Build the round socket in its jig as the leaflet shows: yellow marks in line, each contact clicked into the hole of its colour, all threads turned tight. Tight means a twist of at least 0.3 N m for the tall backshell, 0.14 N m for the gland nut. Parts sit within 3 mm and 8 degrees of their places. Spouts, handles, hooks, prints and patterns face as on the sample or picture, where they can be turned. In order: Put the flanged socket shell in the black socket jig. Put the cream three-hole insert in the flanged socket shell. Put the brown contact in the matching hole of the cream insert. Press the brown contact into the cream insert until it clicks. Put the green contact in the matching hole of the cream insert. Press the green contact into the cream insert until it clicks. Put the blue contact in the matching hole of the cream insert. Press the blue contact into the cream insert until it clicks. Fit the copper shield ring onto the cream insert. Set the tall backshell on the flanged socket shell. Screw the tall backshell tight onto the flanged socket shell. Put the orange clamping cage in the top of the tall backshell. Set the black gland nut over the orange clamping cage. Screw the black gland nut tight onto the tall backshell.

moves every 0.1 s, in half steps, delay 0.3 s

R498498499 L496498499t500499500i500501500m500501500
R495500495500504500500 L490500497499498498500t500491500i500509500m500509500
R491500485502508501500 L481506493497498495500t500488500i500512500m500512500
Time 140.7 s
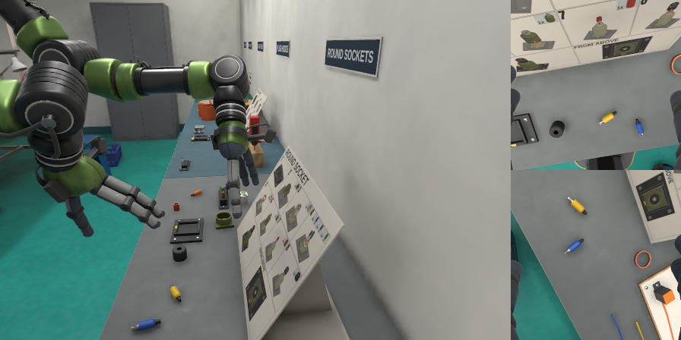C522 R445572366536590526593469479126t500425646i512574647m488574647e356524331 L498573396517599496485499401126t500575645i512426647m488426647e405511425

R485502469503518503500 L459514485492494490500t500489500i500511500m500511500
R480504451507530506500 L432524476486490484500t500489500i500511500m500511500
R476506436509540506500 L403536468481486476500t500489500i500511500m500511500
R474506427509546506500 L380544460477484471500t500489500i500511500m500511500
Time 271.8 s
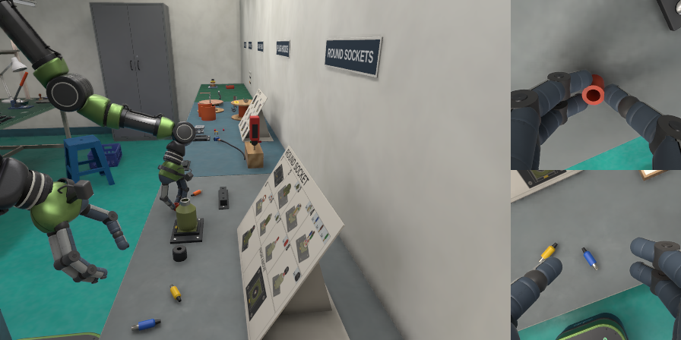C522 R441585360556582495482507402058t500462645i512537647m488537647e324543374 L436626488502600503444503417010t500515646i512488648m488487647e367534487

L497488500t500496499
L498474499
L500448493
L504424483
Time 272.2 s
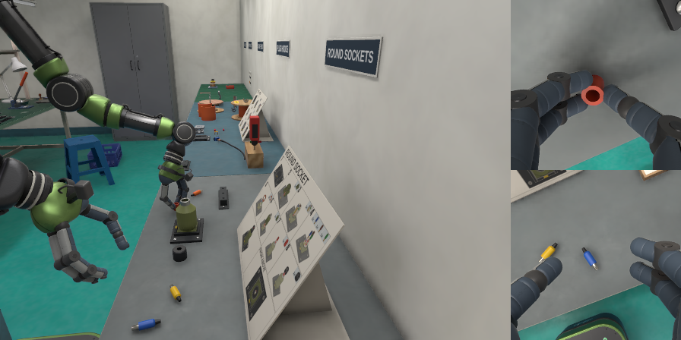C522 R441585360556582495482507402058t500462645i512537647m488537647e324543374 L436626488502600503444503417009t500514645i512488647m488487646e367534487

L514402466t500495498
L523392446
L535396425500498500500t500494498
L542406408i500505498m500504499
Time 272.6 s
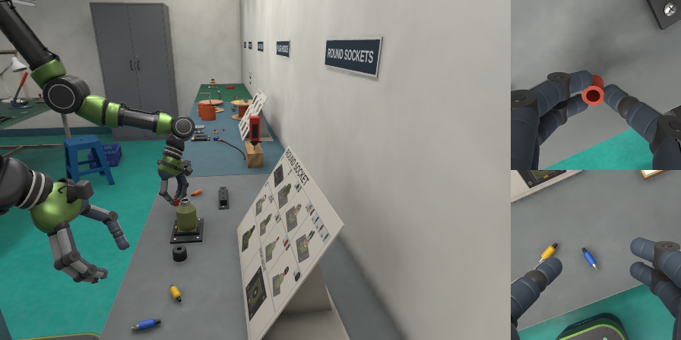C522 R441585360556582495482507402058t500462645i512537647m488537647e324543374 L436618487502600503444504417009t500514646i512489647m488487646e363536486

L550422393
L553438386
L549460391500498500500
L543480403
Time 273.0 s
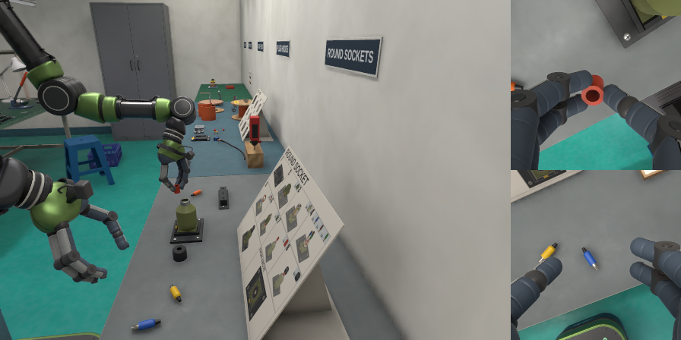C522 R441585360556582495482507402058t500462645i512537647m488537647e324543374 L442602475502600503445504417009t500513645i512488647m488487646e366535481

L529498430
L517510458
L507512480
hold
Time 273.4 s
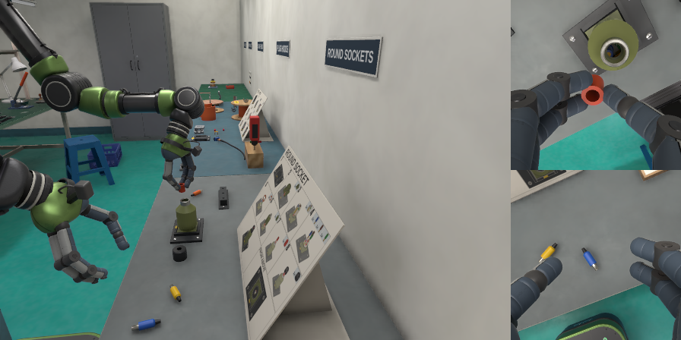C522 R441585360556582495482507402058t500462645i512537647m488537647e324543374 L449596460502600504445504416009t500513645i512489647m488487646e372531477

hold
hold
hold
L497500500
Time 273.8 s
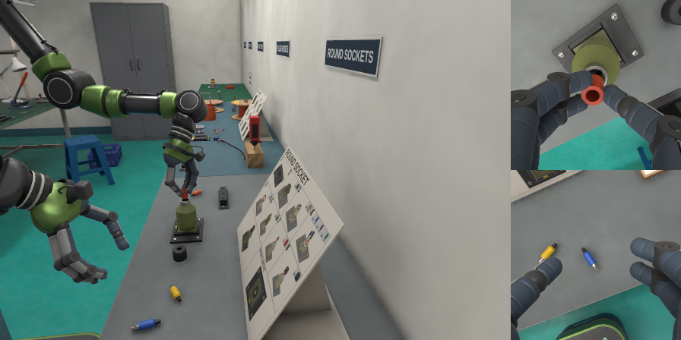C522 R441585360556582495482507402058t500462645i512537647m488537647e324543374 L452598454502600503445504416009t500513645i512489647m488487646e375529475

L497504500502500501500
L499506502
L499508502
L499510502
L497512500
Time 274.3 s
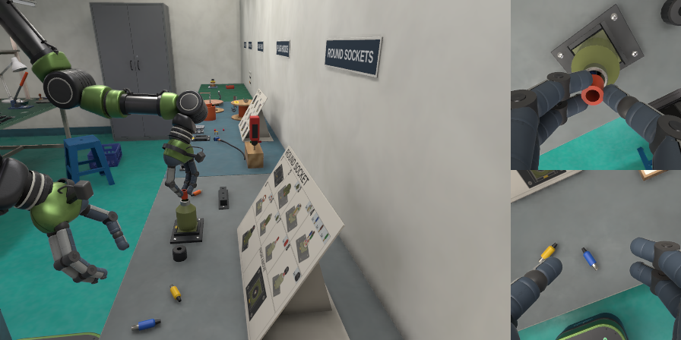C522 R441585360556582495482507402058t500462645i512537647m488537647e324543374 L452598454502600504445504416009t500513645i512489647m488487646e375529475

L498512499500500500500
L498512499
L497510500
L499508502
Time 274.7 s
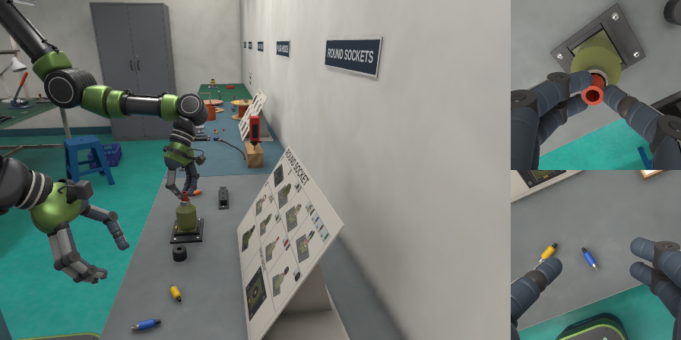C522 R441585360556582495482507402058t500462645i512537647m488537647e324543374 L452600454501600504445504416009t500513645i512489647m488487646e376529474

L499508502
hold
hold
L497500500
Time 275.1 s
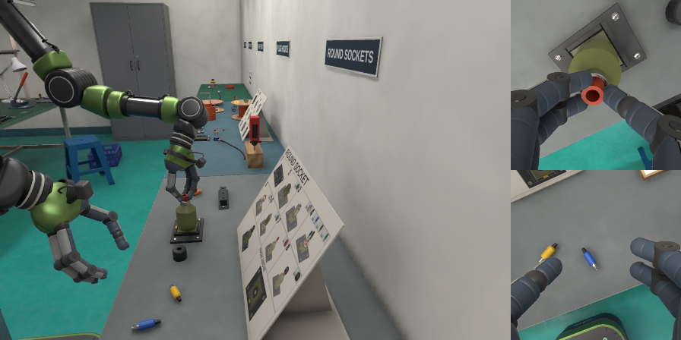C522 R441585360556582495482507402058t500462645i512537647m488537647e324543374 L452602454501600504445504416009t500513645i512489647m488487646e376528474

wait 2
R500502510500498503500 L497500500500498500500t500496499i500503500m500503499
R503508524498496506500 L497500500500496500500t500499500i500501500m500501500
R508516547496492512500 Lt500501500i500499500m500499500
R514522571495488521500 Lt500502500i500498500m500498500
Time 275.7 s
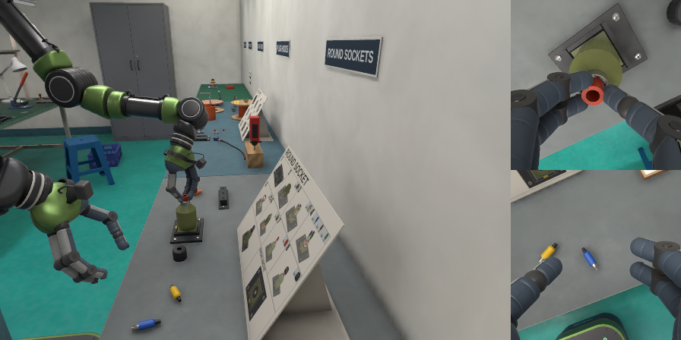C522 R441585360556583495482507402058t500462645i512537647m488537647e325543374 L452602454501600504445504416009t500514646i512489646m488487646e376528474

R520526597493484527500 Lt500503500i500496500m500496500
R524528619492480533500 Lt500504499i500495500m500495500
R527526633488476535500 L499490502t500507499i500489500m500491500
R528524639485474539500 L498476503t500505500i500489501m500495500
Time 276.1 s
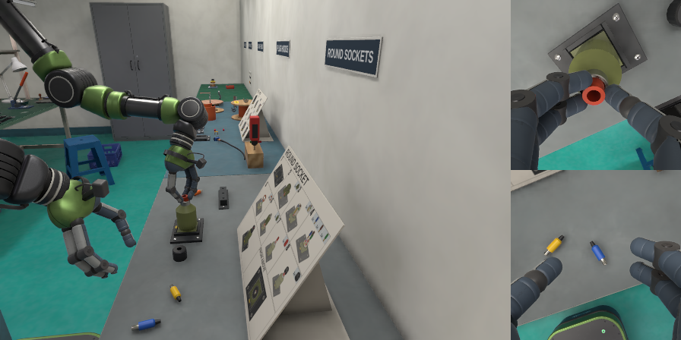C522 R443588369548588496487503401058t500462645i512537647m488537647e329544371 L452602454501600504447504415013t500516646i512488646m488485646e376528474

R526524640484472537500 L492454511497494498500
R526526640482472536500 L484438526495488494500t500501500i500498500
R525534639480472535500 L472434547491478489500i500501500
R524542636479472534500 L464440565489468485500
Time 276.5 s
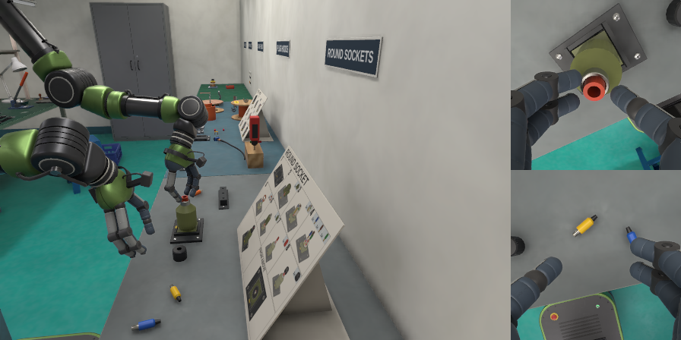C522 R447593391530595494500494400058t500462645i512537647m488537647e344544370 L452600454501600504447504415027t500522646i512477647m488479647e375529475

R522560625479472530500 L456454577485462482500
R520576611480476525500 L454466583487460481500
R514588585485480519500 L453478584488458479500
R507588556491486513500 L453486584489458478500
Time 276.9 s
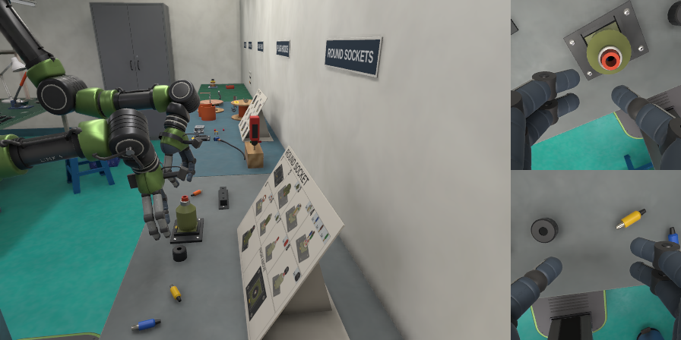C522 R451600412513598486518484403058t500462645i512537647m488537647e364540378 L448590463508600499461502408027t500522645i512478647m488479647e363536479

R501574530 L452492583490458476500
R499554512 L453494582493458475500
R498532503 L453496582494458474500
L454498583496458475500
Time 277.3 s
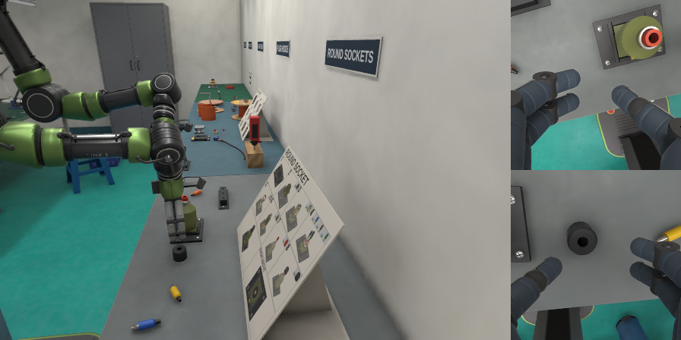C522 R453614423506598480528479406058t500462645i512537647m488537647e377534386 L441587477521598495483499402027t500522645i512478647m488479647e347541483

R498504499 L453498584497458473500
L453498584498458474500
L453498584501458474500
L453496582501460474500
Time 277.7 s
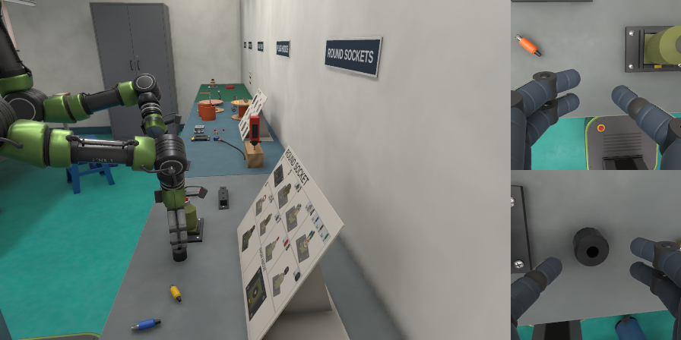C522 R453618424506598480529479406058t500462645i512537647m488537647e379533387 L434587490535594498505496400027t500522645i512478647m488479647e332544482

L454494580503460475500
L457492575504462476500
L465492561507468480500
L474492545505478486500
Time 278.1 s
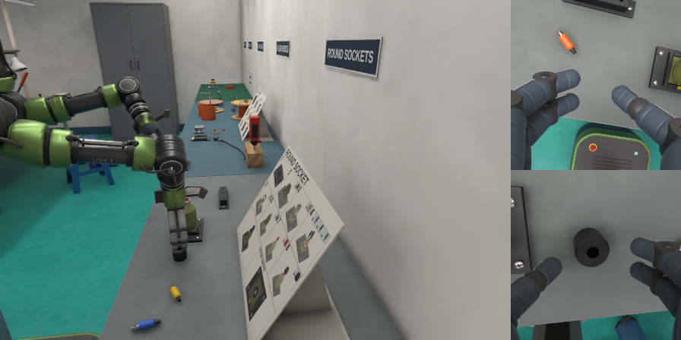C522 R453618424506598480529479406058t500462645i512537647m488537647e379533387 L428587502546589506524494403027t500522645i512478647m488479647e322544478

L484494526503486492500
hold
hold
L497498500
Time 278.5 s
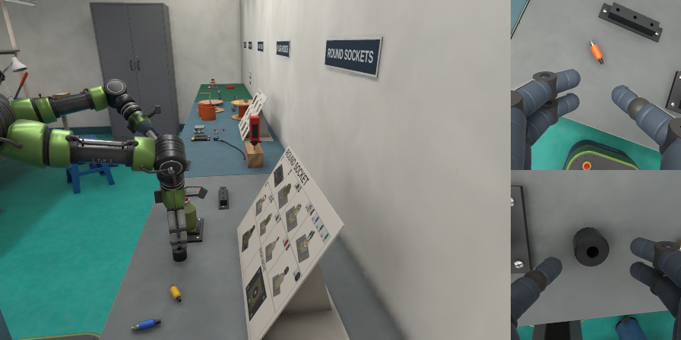C522 R453618424506598480529479406058t500462645i512537647m488537647e379533387 L423585512553583516539493408027t500522645i512478647m488479647e314544473

hold
hold
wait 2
L500500497
hold
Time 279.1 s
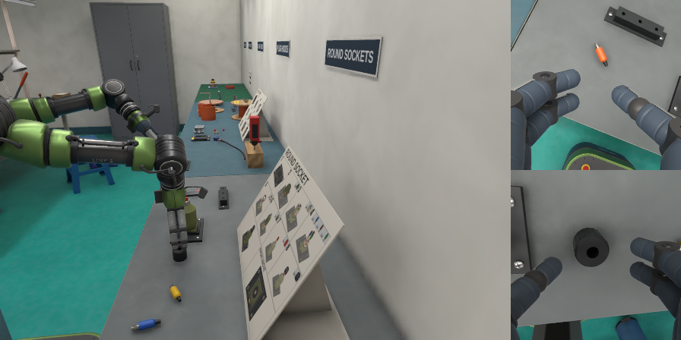C522 R453618424506598480529479406058t500462645i512537647m488537647e379533387 L423585513553583517541493409027t500522645i512478647m488479647e313544472

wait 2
R498506499t500504501i500496500m500496500
R497516498t500505501i500495500m500495500
R497532498498500499500t500505500i500495500m500495500
R497544498t500505500i500495500m500495500
R497544498t500505500i500495500m500495500
R498534499t500505500i500495500m500495500
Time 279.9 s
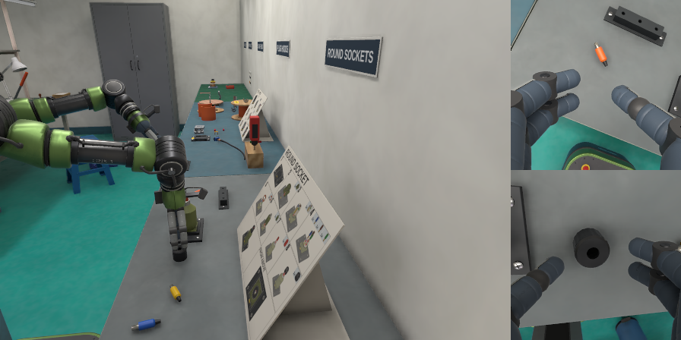C522 R453619424506598480529479406053t500465646i512535647m488535647e379533387 L423585513553583517541493409027t500522645i512478647m488479647e313544472

R498520499t500505500i500495500m500495500
Rt500506500i500495500m500495500 L497498498
Rt500505500i500495500m500495500
Rt500505500i500495500m500495500
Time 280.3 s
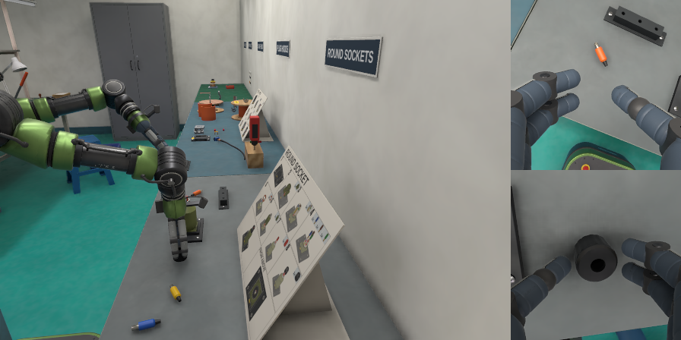C522 R453626424506598479529479407040t500471646i512529647m488529647e383530389 L423585513553583517541493409027t500522645i512478647m488479647e313544472

Rt500501500i500495500m500499500
Rt500504499i500497499m500497499
Rt500511497i500493498m500492498
Rt500517494i500489496m500487496
